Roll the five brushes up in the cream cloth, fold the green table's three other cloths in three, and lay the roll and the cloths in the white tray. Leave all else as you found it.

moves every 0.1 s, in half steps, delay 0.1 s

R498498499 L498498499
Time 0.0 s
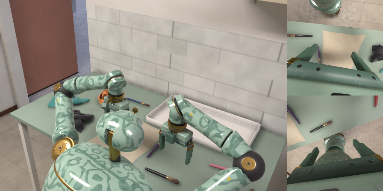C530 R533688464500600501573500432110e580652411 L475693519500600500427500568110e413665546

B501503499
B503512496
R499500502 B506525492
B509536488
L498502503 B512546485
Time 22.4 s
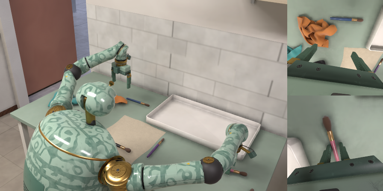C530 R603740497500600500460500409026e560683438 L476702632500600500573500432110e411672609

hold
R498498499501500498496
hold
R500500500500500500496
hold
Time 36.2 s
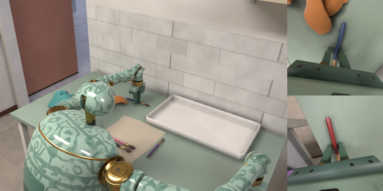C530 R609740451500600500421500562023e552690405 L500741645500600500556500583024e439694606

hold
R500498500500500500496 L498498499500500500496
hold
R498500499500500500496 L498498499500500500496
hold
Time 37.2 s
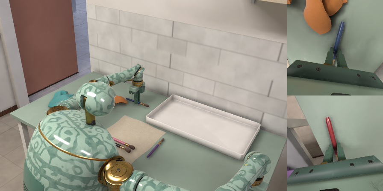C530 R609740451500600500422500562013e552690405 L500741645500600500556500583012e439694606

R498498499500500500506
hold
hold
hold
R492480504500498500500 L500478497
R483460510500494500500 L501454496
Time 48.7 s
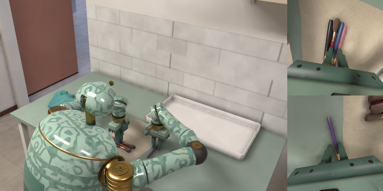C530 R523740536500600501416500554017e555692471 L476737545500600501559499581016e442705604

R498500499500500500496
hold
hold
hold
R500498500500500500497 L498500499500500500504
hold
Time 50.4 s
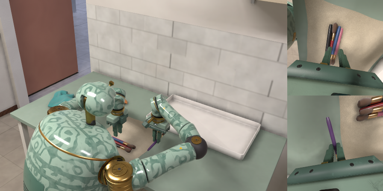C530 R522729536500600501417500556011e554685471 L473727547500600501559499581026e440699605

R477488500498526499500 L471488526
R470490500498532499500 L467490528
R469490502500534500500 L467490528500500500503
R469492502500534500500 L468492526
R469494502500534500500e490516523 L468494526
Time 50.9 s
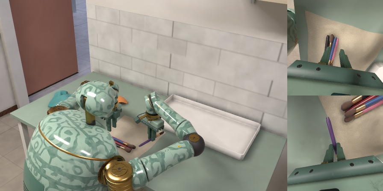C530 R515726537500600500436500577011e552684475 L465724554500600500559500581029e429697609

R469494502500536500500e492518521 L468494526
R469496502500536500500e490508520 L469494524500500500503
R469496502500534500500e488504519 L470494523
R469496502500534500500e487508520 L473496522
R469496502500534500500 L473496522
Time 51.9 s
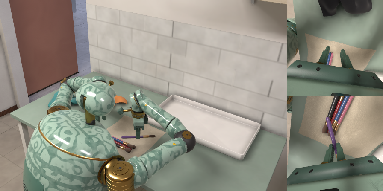C530 R498725539500600500497500600011e546689486 L451722567500600501559499581035e402695612

R463496502500534500500 L477498518
R462496504499534502500 L480498517500500500503
R459498504500534500500 L482498514
R459500504500534500500e478498526 L485498514
R458500503500532500500 L488498509
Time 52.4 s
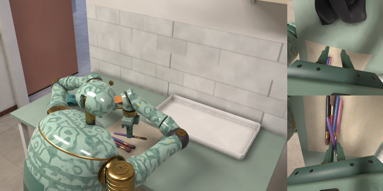C530 R487724540500600500530500595011e540692493 L445722572500600501559499581038e391694611

R456502505500532500500 L494498505
R455514506500530500500e475506524
R458526506500526500500 L498498499500498500503
R466526505500520500500
R476520502500512500500
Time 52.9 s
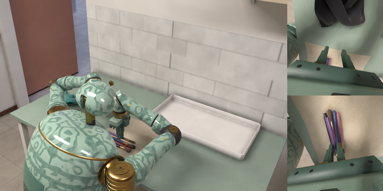C530 R476728541501600500555500584011e534693500 L444722573500600501558499581041e388694610

R487510500500506500500
R496502499
hold
hold
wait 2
R500504500
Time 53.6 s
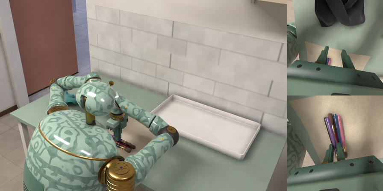C530 R474730542500600500558500581011e531696502 L444722573500600501558499581041e388694610

R500508500
R498510499
R498514499502500501500
R500514500
R500514500
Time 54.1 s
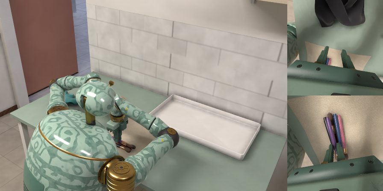C530 R474733542500600500558500581011e532698502 L444722573500600501558499581041e388694610

R498512499
R498508499
hold
hold
hold
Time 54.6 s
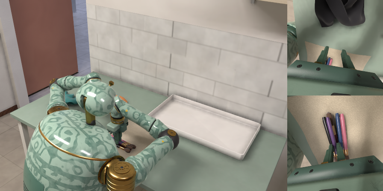C530 R474736542500600500558500581011e532700501 L444722573500600501558499581041e388694610

hold
hold
R500498500500502500508
hold
R498500499500500500500
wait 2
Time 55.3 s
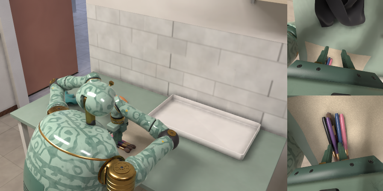C530 R474736542500600500559500581019e532700501 L444722573500600501558499581041e388694610

hold
hold
hold
hold
hold
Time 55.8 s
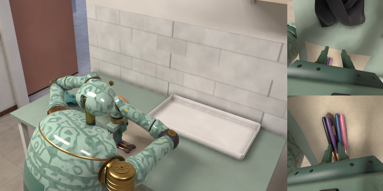C530 R474736542500600500559500581019e532700501 L444722573500600501558499581041e388694610

hold
hold
hold
R501482498
R502464497
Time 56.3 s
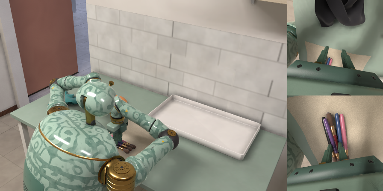C530 R474736542500600500559500581019e532700501 L444722573500600501558499581041e388694610

R505456494
R509456492500500500505 L502498497500502500497
R517462480500502500500 L514498485500504500500
R528468469500506500507 L528498473500506500500
R541476456500510500500 L545496456500510500500
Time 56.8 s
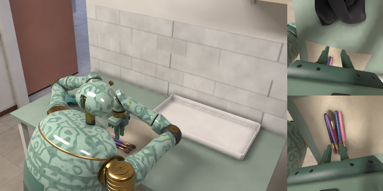C530 R477725539500600501560500580028e534692500 L446722571500600501560499580038e391694611

R549480447500512500500 L559494444500512500500
R553484442498514499500 L565494439500514500500
R553486442497514500504 L567494437498514499500
R551490441498514499500 L567494437498514499497
R553494439498514499500 L568496436498514499500
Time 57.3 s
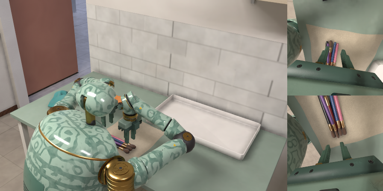C530 R491720525499600500569500572032e546691487 L462720556500600500569500572038e421694611

R551496441498514499500 L568496436498516499500
R549496444498514499503 L564494438500514500500
R540498457498510499500 L549494452500510500500
R527498470499508502500 L535496466498508499500
R511498486 L518498486
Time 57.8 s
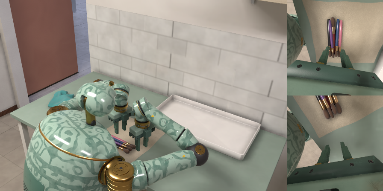C530 R503719511500600500577500564035e556692470 L478719541499600500577501564035e447691602

R502500494 L505500496
L498500499
hold
B500500501
B496499510
B488497527
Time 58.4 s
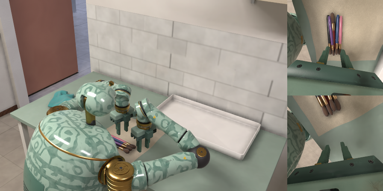C530 R504719510499600500578501563035e557692467 L480719539499600500578501563035e449691600

B481495543
R494496498500500497500 B477494554
B475494559
R500500500 B476494557
B480495548
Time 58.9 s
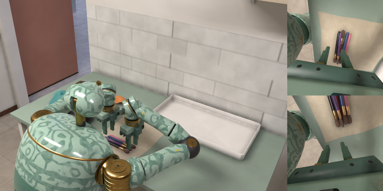C530 R490719515500600499566500575035e548692482 L461719541499600499567501575035e420691595

B486496533
B493498515
hold
hold
hold
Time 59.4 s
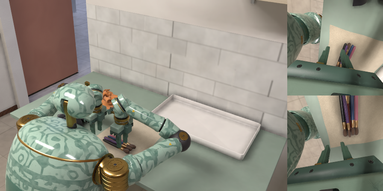C530 R480719517500600500558500581035e542692490 L449719539500600500559501581035e403691590

hold
R494516498 L498516496
R490536497500500500496 L495536494500500500496
R486556495 L490554493
R482564494502502501497 L490564490501500498500
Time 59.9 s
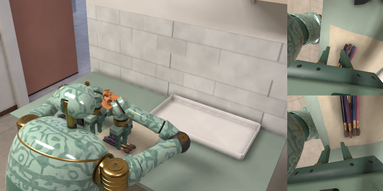C530 R479723517500600499558500581033e541695490 L448723539499600499559501581031e403694590

R486560495 L492562491
R492548497 L495550496
R497536498 L498536499
R500526497 L498526499
R501514498 L498516499
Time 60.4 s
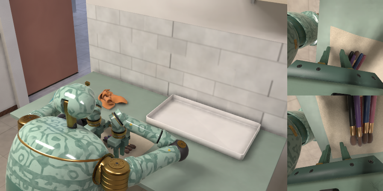C530 R477738516500600500559500581030e541706490 L447738537500600500559500581031e401704590

R500506500 L500506500
hold
hold
hold
R498500499 L500500497
R498502499 L500502497
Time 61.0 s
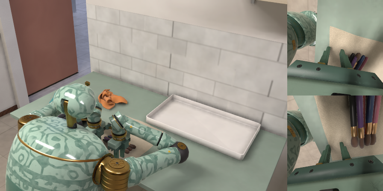C530 R477740516500600500559500581030e541707489 L447740538500600500559500581031e401706590

R500504500 L498504499
R500504500 L498504499
R498502499 L500504500
R498502499 L500504500500502500497
R498504499500500500494 L498504499500502500493
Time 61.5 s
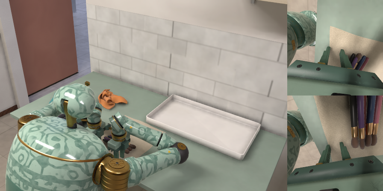C530 R477741516500600500559500581030e541708489 L447741537500600500559500581031e401706590

hold
hold
R501504498
R501504498500500500495 L500504500502500501495
hold
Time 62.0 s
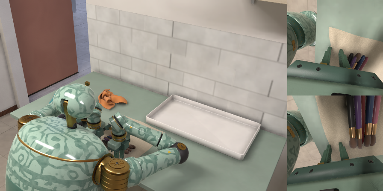C530 R477741516500600500559500581020e541708489 L447741537500600500559500581020e400706590

R500504500
hold
R500504500498500499495 L500504500500500500495
hold
hold
L500502500
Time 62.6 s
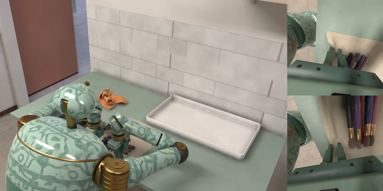C530 R477741516500600500559500581015e541708489 L447741537500600500559500581015e401706590

R500502500500500500495 L500502500500498500495
L500504500
R500504497
hold
hold
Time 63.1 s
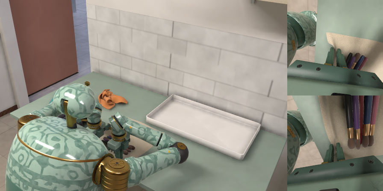C530 R477741516500600500559500581010e541708489 L447741537500600500559500581010e401706590

R500504500
R500504500500500500497 L500504500500500500497
hold
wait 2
R501504498500500500495 L497504500500500500495
hold
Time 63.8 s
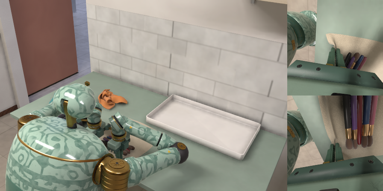C530 R477741516500600500559500581005e541708489 L447741537500600500559500581005e401706590

hold
hold
hold
hold
hold
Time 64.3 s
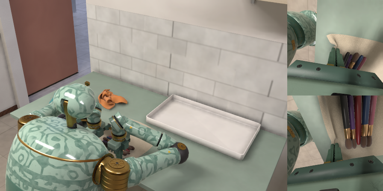C530 R477741516500600501559500581002e541708489 L447741537501600500559500581002e400707590

hold
hold
R500494500 L502494501
R503484502 L502484504502502501500
R507474508498498499500 L504474508500502503500
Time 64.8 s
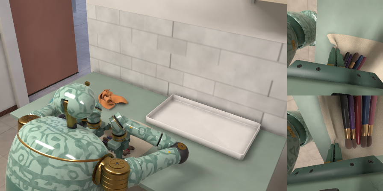C530 R477741517500600500559500581002e541707489 L447741538501600500559500581002e401706590

R509468512497498500500 L509466512499500504500
R512466517492500504500 L512466517495500506500
R517468520487500508500 L514468521488500509500
R518474523484500511500 L516474525484500511500
R518480523483500512500 L516480525483500512500
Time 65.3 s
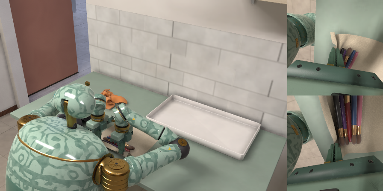C530 R480733520497600494558507581002e542701490 L450733541496600496559506580002e401700591

R519484524483500512500 L516484525483500512500
R519488524483502512500 L518488526483498512500
R518490526483502512500 L519492524483498512500
R518492526483500512500 L518494523483500512500
R518496523483500512500 L516496525483500512500
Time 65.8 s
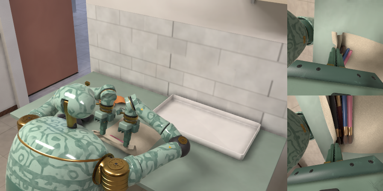C530 R485729528484596478557527578002e542699490 L455729548484596479557527578002e401697591

R518500523483500512500 L516498525483500512500
R518502523483500512500 L518502523483500512500
R518504523483500512500 L516506522483500512500
R516508522483500512500 L516508522483500512500
R514510521483500512500 L516510522483500512500
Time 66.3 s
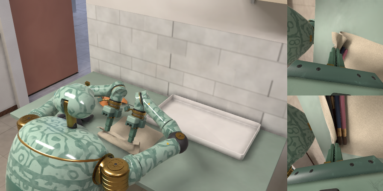C530 R490729534473589462552546572002e540696493 L460729555472589463552546572002e405695589

R516510519483500512500 L513512520483500512500
R514510518483500512500 L513516520483500512500
R509510514486500509500 L509514514487500510500
R506508509491500506500 L506510509492500507500
R503502502 L502504504
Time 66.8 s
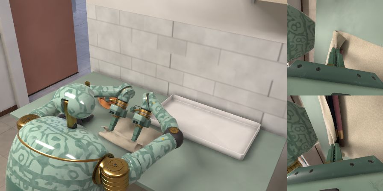C530 R494732540463578449546563563002e535694498 L464732561462578450546563563002e412693587

hold
L498500499500500500500
hold
hold
hold
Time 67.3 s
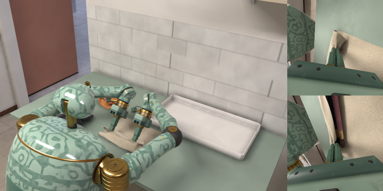C530 R494732540462577448545564562002e534694499 L465733561462577449545564562002e413693586

R503500502496500502500 L502500501496500502500
R505500506494500505500 L504500505492500504500
R504502508494500505500 L504502508491500506500
R505502506494500505500e487486510 L504502508494498505500e513486492
L502500504
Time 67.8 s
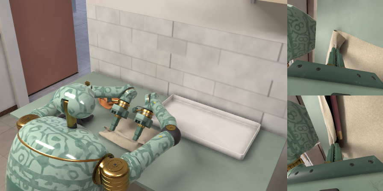C530 R495733542460573445543568559002e533693500 L465734563460573445543568559002e415693585

R502498501 L500498500500500500500
hold
hold
hold
hold
R497498498 L497500500
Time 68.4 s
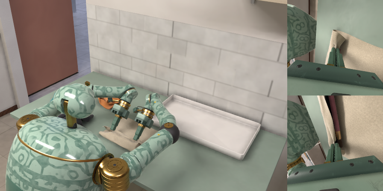C530 R496733542459572444543569558002e532691501 L466734563459572444542569558002e416691585

R497500498
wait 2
R500498497
hold
R501498498499500502510 L498498499499500502510
R501498498499500502507 L499498502499502502507
